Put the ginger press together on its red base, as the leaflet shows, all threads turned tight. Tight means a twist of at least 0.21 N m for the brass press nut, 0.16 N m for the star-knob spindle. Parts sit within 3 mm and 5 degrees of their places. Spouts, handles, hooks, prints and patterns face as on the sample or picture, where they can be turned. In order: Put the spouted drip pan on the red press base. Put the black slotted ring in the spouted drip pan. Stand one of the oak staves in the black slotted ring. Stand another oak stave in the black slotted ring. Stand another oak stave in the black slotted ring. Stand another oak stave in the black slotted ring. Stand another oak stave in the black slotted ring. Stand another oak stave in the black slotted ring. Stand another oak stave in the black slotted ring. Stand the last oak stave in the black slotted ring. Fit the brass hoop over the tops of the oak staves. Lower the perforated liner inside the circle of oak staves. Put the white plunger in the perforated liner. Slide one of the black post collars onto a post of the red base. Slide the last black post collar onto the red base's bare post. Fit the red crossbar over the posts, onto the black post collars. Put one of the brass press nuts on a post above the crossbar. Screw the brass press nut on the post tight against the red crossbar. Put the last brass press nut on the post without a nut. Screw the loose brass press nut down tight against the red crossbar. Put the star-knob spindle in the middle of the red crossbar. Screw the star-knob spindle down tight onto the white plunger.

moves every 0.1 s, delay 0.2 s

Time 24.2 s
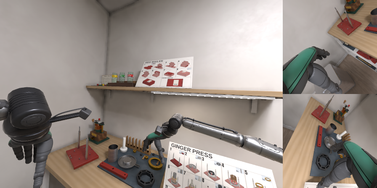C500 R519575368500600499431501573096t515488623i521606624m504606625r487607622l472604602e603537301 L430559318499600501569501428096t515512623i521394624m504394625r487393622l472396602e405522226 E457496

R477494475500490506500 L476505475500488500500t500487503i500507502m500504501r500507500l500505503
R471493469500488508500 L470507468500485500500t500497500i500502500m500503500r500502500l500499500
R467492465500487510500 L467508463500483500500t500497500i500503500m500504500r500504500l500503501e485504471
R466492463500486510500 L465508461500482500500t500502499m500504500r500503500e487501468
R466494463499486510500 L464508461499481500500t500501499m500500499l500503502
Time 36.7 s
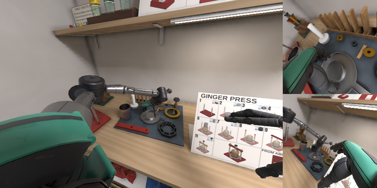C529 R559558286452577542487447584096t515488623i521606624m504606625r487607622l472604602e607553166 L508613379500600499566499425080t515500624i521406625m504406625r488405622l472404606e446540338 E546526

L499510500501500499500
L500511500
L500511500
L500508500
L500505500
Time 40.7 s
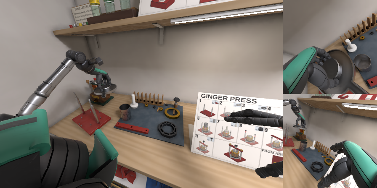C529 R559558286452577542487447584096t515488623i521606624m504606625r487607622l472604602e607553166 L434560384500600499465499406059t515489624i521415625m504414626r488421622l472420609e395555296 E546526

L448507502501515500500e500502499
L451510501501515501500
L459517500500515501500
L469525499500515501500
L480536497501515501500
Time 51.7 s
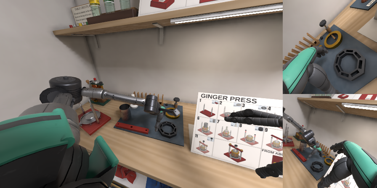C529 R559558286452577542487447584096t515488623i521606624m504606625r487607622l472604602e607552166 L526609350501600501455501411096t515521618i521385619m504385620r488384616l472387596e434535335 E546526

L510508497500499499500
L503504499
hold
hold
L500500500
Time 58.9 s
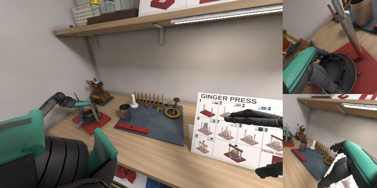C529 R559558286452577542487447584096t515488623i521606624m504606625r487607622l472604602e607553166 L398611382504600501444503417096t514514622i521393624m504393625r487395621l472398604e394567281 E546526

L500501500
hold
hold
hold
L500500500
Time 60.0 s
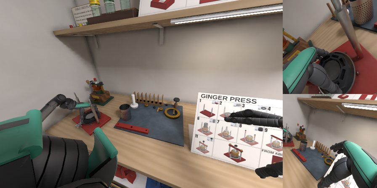C529 R559558286452577542487447584096t515488623i521606624m504606625r487607622l472604602e607553166 L398614382505600501444504417096t514514622i521393624m504393625r487395621l472398604e394568281 E546526

L500502500t500483504i499510503m500504500r501503501
Lt500494502i500503501m500501500r500501500
Lt500501500i500499500m500499500r500499500
Li500498499m500498499r500498500l500498499
Lt500502499i500497499m500497499r500497500l500497498
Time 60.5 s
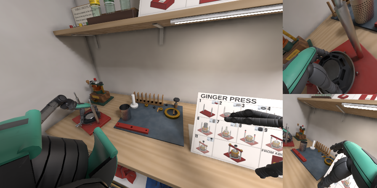C529 R559558286452577542487447584096t515488623i521606624m504606625r487607622l472604602e607553166 L398615382506600500445503417096t514516622i521393624m504393625r487395621l472398604e394568282 E546526

Lt500502499i500496498m500497498r500497499l500497498
Lt500503498i500495497m500496498
Ll500499500
Lt501502498i500493496
Li500492496m500496499
Lt501502498i500495497l500501500
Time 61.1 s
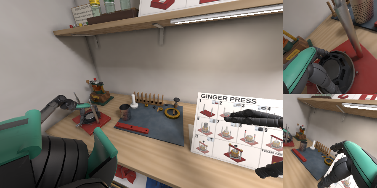C529 R559558286452577542487447584096t515488623i521606624m504606625r487607622l472604602e607553166 L398615382506600500445503417096t514520620i521390622m504391623r487391620l472395602e394568282 E546526

Lt501500498i500498498
Lt500498501m500496499
L500497501i500498499
L500493501t500498502
L500488500i500500499m500500501r500498499l500496498
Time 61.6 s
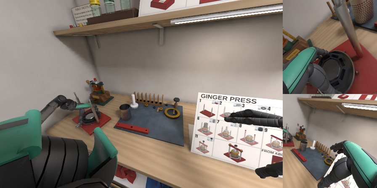C529 R559558286452577542487447584096t515488623i521606624m504606625r487607622l472604602e607553166 L398615382506600500445503417096t514519619i521390622m504388622r487391620l472396602e394568282 E546526

L500484500t501499501m500502501
L500485500
L500490500
L500495500m500501500
hold
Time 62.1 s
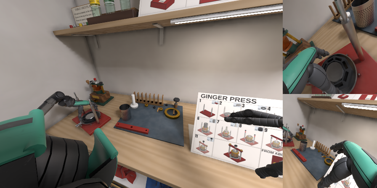C529 R559558286452577542487447584096t515488623i521606624m504606625r487607622l472604602e607553166 L398608382506600500445503417096t515517621i521393624m504388623r487389619l472392600e393566282 E546526

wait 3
Lt500499501i501497499r500508502l500501501
Lt500497502i502499500m501502502r500538498l501521508
Lt500495502i503501500m502504502r502566474l505554500
Li502502501m502504502r503558453l507566473
Lr502531450l505545454
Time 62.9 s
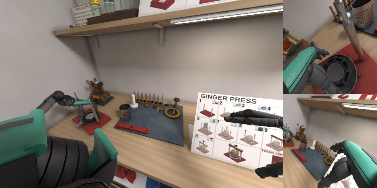C529 R559558286452577542487447584096t515488623i521606624m504606625r487607622l472604602e607553166 L398608382506600500445503417096t515516622i522392623m504390624r487413621l473404606e393566282 E546526

Lr501507470l503517463
Ll501501482
Ll501500497
Lr500500499l500500498
Ll500500498
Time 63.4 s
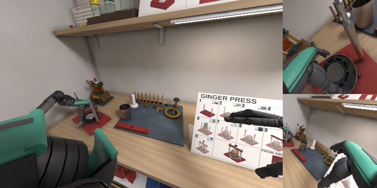C529 R559558286452577542487447584096t515488623i521606624m504606625r487607622l472604602e607553166 L398608382506600500445503417096t515512623i523394624m506393625r490460567l479461562e393566282 E546526

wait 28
L506498501501502501500t500489501i500505501m500505500
L513495503503504502500t500484501i500510501m500511500
L522489506504506504500t500483501i500512501m500512500e501502501
L531484508506508506500t500486500i500512500m500512500
L540479510507511508500t500486500i500511500m500512500
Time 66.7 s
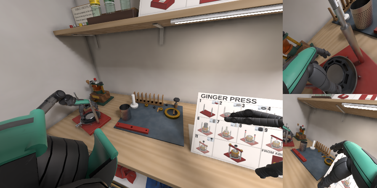C529 R559558286452577542487447584096t515488623i521606624m504606625r487607622l472604602e607553166 L401606383504600503441504419084t515500624i523402626m506401625r490460566l479461560e394566282 E546526

L545476511508513509500t500487500i500511500m500512500
L547475512509514509500t500488500i500511500m500512500
L548476512509514509500t500490500i500511500m500512500e503494517
L549481511509514509500t500492500i500511500m500512500
L550485511510514508500t500492500i500512500m500512500
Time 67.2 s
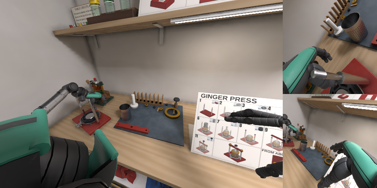C529 R559558286452577542487447584096t515488623i521606624m504606625r487607622l472604602e607552166 L423595389491598517424504435046t515481624i523420626m506419625r490460566l479461560e394562288 E546526

L551490510511514507500t500493500i500512500m500512500
L552494509511514506500t500497499i500503499m500502499r500500499l500499499e506493519
L553499509511514505500t500501500i500502500m500501500r501500500e507495519
L554500509512514505500t500501500i500501500m501500500e508493520
L554501509512514504500t500494499i500506499m500505499r500500499l501500499e509489522
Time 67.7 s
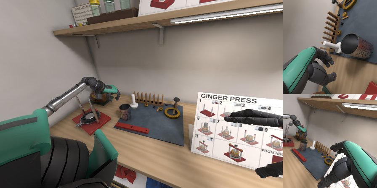C529 R559558286452577542487447584096t515488623i521606624m504606625r487607622l472604602e607553166 L450589395484591538410503457023t515471624i523434625m506434625r490460566l478461560e396558298 E546526

L554501509513514503500t500500501i500502500m500501500r499500500l501500500e511489523
L553503509513514503500t500499500i500501500m500501500
L552502510513514502500t500492498i500504499m500504499r500500499l500500499
L551503510513514502500t500499500i500501500m500500501r501500500l500501500
L552503511513514502500t500492498i500504499m500503499r500500499l500500499
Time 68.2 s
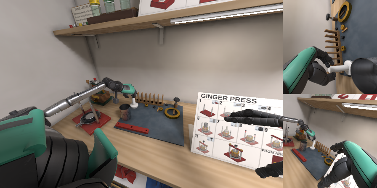C529 R559558286452577542487447584096t515488623i521606624m504606625r487607622l472604602e607553166 L480589401491579561402503482020t515470624i523437625m506435625r490460566l479461559e403551310 E546526

L552502511513514501500t500504502i500497501m500499501r500500501l500500501
L552503510513514500500t500503501
L552503510513514498500
L551503511513514498500
L549503512513514498500t500501500
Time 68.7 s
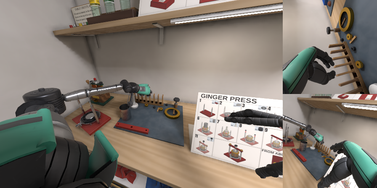C529 R559558286452577542487447584096t515488623i521606624m504606625r487607622l472604602e607553166 L508591406508563578400501509016t515468624i523437625m506437625r490460566l478461559e416540325 E546526

L546504511512513498500
L539506508510511498500
L530508506507508498500
L518507504505505498500
L508505502503503499500
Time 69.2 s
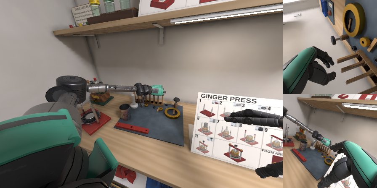C529 R559558286452577542487447584096t515488623i521606624m504606625r487607622l472604602e606552166 L532593411528546584405500532018t515469624i523437625m506437625r490460566l478461560e433539335 E546526

L502503501
hold
hold
hold
L499501501
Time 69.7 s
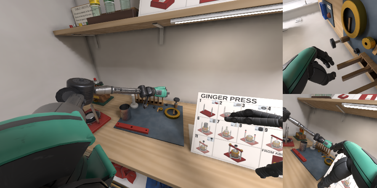C529 R559558286452577542487447584096t515488623i521606624m504606625r487607622l472604602e607553166 L536595412532543585406500535018t515469624i523437625m506437625r490460566l478461560e435541335 E546526

L500504501
L500508500500501500500
L500512500
L500514500
L500513500
L500509501
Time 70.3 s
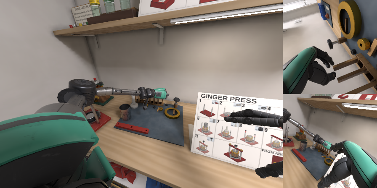C529 R559558286452577542487447584096t515488623i521606624m504606625r487607622l472604602e607553166 L536600412533543584407500536018t515469624i523437625m506437625r490460566l478461560e436543336 E546526

L500506500
hold
L499501500
hold
Lt500495500i500505500m500505500
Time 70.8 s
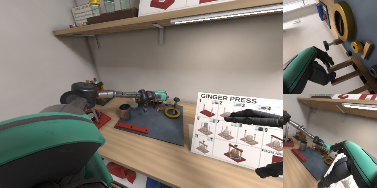C529 R559558286452577542487447584096t515488623i521606624m504606625r487607622l472604602e607553166 L536603412533543584407501536018t515469624i523437625m506437625r490460566l478461560e437546336 E546526

hold
Li500506500m500505500
Lt500496500i500506500m500505500
Lt500496500i500506500m500505500
Lt500498500i500506500m500505500
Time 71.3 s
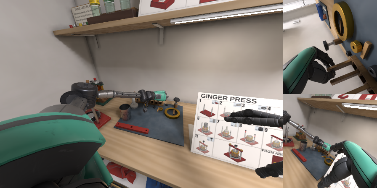C529 R559558286452577542487447584096t515488623i521606624m504606625r487607622l472604602e607553166 L536603412533543584407501536007t515465624i523443626m506443625r490460566l478461560e437546336 E546526

Lt500497499i500503499m500501499
Lt501491497i499504498m500503498r500500498l500500499
Lt501485495i498506497m500504497r500500497l501500497
Lt501484494i498507497m499506497
L500498500i498508497m499507497r500500497l501499497
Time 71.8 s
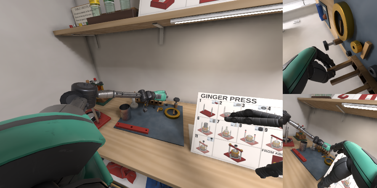C529 R559558286452577542487447584096t515488623i521606624m504606625r487607622l472604602e607553166 L536603412533543584407501536004t515464624i524445626m507445625r490460565l478461559e437546336 E546526

L500495500r500500497l501500498
L500490499i499509497l500500498
L500484499r500500497l500500498
L498481498500499500500
L494480496500497501500r500499497l500499498
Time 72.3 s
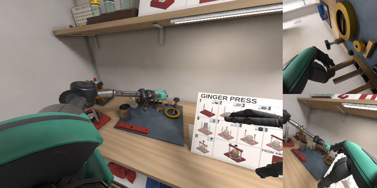C529 R559558286452577542487447584096t515488623i521606624m504606625r487607622l472604602e607553166 L536599412533543584407501536003t515463624i524445626m506445625r490460561l479460555e436543336 E546526

L490484491499496501500
L486489489499494501500
L483492489500493501500r500499498l500499498
L479493489500491502500
L471493486500487502500
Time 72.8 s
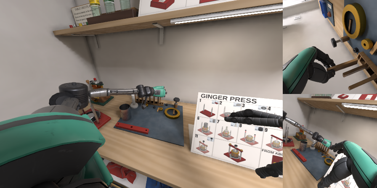C529 R559558286452577542487447584096t515488623i521606624m504606625r487607622l472604602e607553166 L530592408525544586404499528003t515463624i525446626m506445625r490459557l478459552e427545332 E546526

L463494484500483503500r499499499
L458495487500481503500
L457496492499481503500
L457498497498481503500
L457499499498481503500
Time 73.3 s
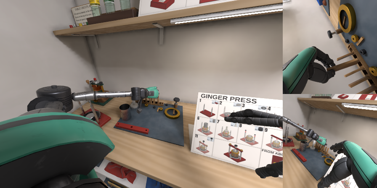C529 R559558286452577542487447584096t515488623i521606624m504606625r487607622l472604602e607553166 L510589402497545589400494499003t515463624i525446626m506445625r490458556l478458551e415542324 E546526

L457499500498481503500t502486496i497508497r500499500
L457499500498481503500
L457499499497480504500
L457499500497480504500
L458499500497481503500t503485495
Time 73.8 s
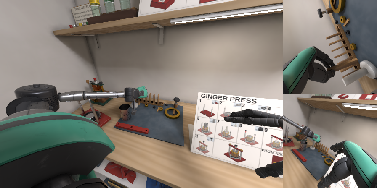C529 R559558286452577542487447584096t515488623i521606624m504606625r487607622l472604602e607553166 L486588401464547581407488465003t515463624i523445626m506445625r490457556l478458551e408538318 E546526

L459499501498481502500
L459499501497481502500
L459500501497481502500
L459500501496481502500
L460501501496481502500
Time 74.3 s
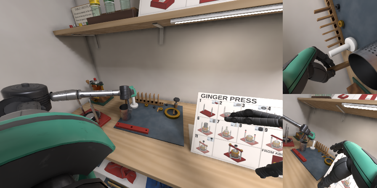C529 R559558286452577542487447584096t515488623i521606624m504606625r487607622l472604602e607553166 L462588401437548561425482436003t515463624i523445626m506445625r490457556l478458551e405535315 E546526

L460501501497481502500
L459501501497481501500
L459500501496481501500
L459500501496481501500
L459500501496481501500
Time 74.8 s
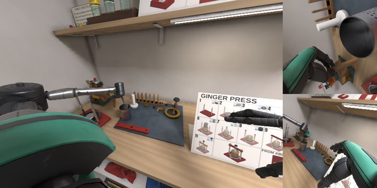C529 R559558286452577542487447584096t515488623i521606624m504606625r487607622l472604602e607553166 L440589401419550532452475416003t515463624i523445626m506445625r490457556l478458551e404534314 E546526

L458500501497481500500
L458499501497481499500
L458499501496481499500
L458500501496481500500
L459500501497481500500
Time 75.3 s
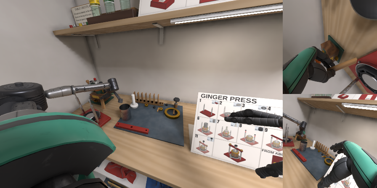C529 R559558286452577542487447584096t515488623i521606624m504606625r487607622l472604602e607553166 L417589400414551499483469406003t515463624i523445626m506445625r490457556l478458551e405534314 E546526

L461501501497482499500
L464503501497484499500
L471505501497488500500
L479505500498491500500
L488506500
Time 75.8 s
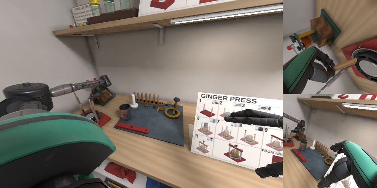C529 R559558286452577542487447584096t515488623i521606624m504606625r487607622l472604602e607553166 L397590400419551470512464408003t515463624i523445626m506445625r490457556l478458551e407536317 E546526

L494505500500498500500
Lt501485495m500506497
hold
hold
hold
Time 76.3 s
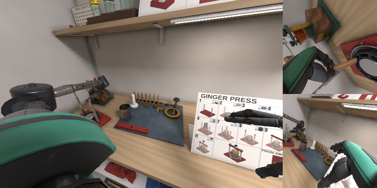C529 R559558286452577542487447584096t515488623i521606624m504606625r487607622l472604602e607553166 L394592400421550465516463409003t515463624i523445626m506445625r490457556l478458551e408537318 E546526

L499502500501503500500
L499504500502506500500
L499504500502504499500
L499504501
L499503502
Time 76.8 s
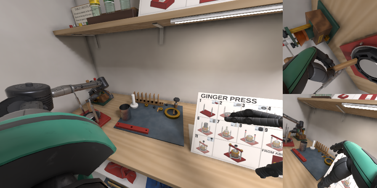C529 R559558286452577542487447584096t515488623i521606624m504606625r487607622l472604602e607553166 L394594400419551471511465407003t515463624i523445626m507445625r490457556l478458551e406536316 E546526

L498502502
L497500502
L498500501501501501500
L501499497506501504500
L504498492511501507500e491498490
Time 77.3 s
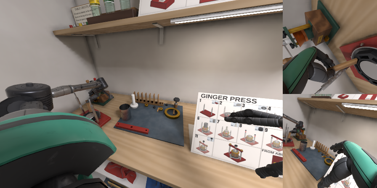C529 R559558286452577542487447584096t515488623i521606624m504606625r487607622l472604602e607553166 L393595401419552471511465407003t515463624i523445626m507445625r490457556l478458551e407536317 E546526

L506498488514501509500
L507499487515501509500
L507501487515501509500
L507502489514501509500
L505502491510500507500
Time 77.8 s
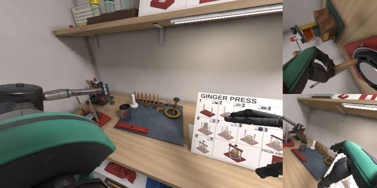C529 R559558286452577542487447584096t515488623i521606624m504606625r487607622l472604602e607553166 L396594396412545485512491401003t515463624i523445626m507445626r490457556l478458551e403534312 E546526

L504502495506500503500
hold
Lt503485495
hold
L500499500500500501500
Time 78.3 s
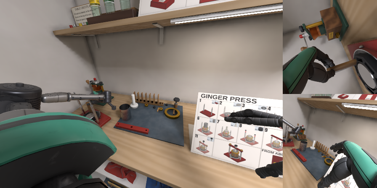C529 R559558286452577542487447584096t515488623i521606624m504606625r487607622l472604602e607553166 L397595394409541490511502401003t515463624i523445626m507445626r490457556l478458551e403534311 E546526

hold
hold
L501502499501499500500
L501504498502499501500
L501506499502499501500
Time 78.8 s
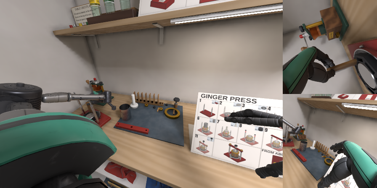C529 R559558286452577542487447584096t515488623i521606624m504606625r487607622l472604602e607553166 L397595394409541490512502401003t515463624i523445626m507445626r490457556l478458551e403534312 E546526

L501507499502498501500
L500507500
L499505500t502489497i499506498m499505498
L499503500t501496499i500502499m500502499
Lt500501500i500499500m500499500
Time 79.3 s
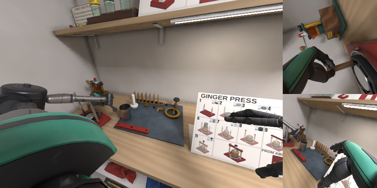C529 R559558286452577542487447584096t515488623i521606624m504606625r487607622l472604602e607553166 L398598393409540489514505401004t515463624i523445626m506445626r490457556l478458551e404535314 E546526

Lt500501500i500498500m500499500
Lt500502500i499498500m500498500
L500500500t501502500i500498500m500498500
Lt501505500i500493500m500494500r500501501l500501501
Lt501504500i500494500r500500503l501502503
Lt500502500i500496500r500501504l501502505
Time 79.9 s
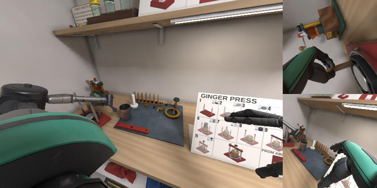C529 R559558286452577542487447584096t515488623i521606624m504606625r487607622l472604602e607553166 L398599393409540489514505401009t515466625i523442626m506442626r490457556l478458551e404535314 E546526

Lm500499500r500502507
L500499500
L500497500r500501504l500500502
L500493500r500500502
L501489500r500500502l500500502
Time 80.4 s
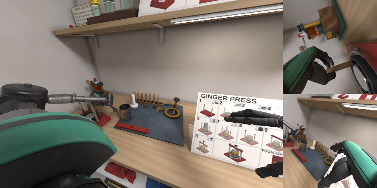C529 R559558286452577542487447584096t515488623i521606624m504606625r487607622l472604602e607553166 L398598393409540489514505401017t515469625i523437626m506437626r490460564l479461556e404535314 E546526

L503486501500499499500t500501500i501499500
L507485504501497496500l500500502
L512486507502495493500
L519490511502493491500l501500501
L523494514503491489500
